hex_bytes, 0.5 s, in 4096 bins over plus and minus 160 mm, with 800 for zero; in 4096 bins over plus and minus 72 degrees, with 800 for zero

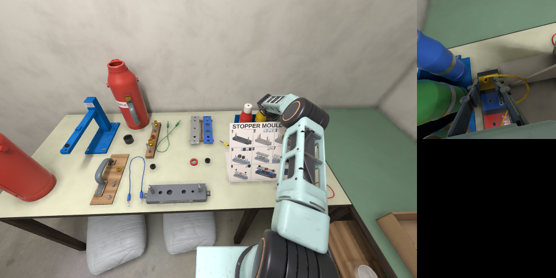R 432 706 688, 57 82 5, 9 0 -100, 36. Base. Head 0 47. Camera 782, 0 73 68, 100 0 0

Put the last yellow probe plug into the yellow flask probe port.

7EA80951F7F07E3806BDB800800800800800
